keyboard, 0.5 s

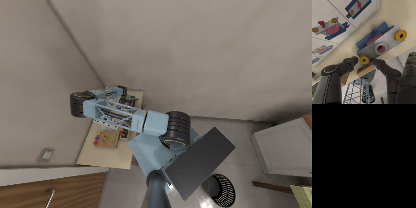R -330 1073 614, 0 100 -1, 70 1 71, 31, tips 0 -28 176, 30 123 159, 0 26 178, -30 125 157. Base. Camera 1186, 0 86 50, 100 0 0

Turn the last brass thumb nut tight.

> e3 x11 thumb 0 4 0 middle 0 -7 0
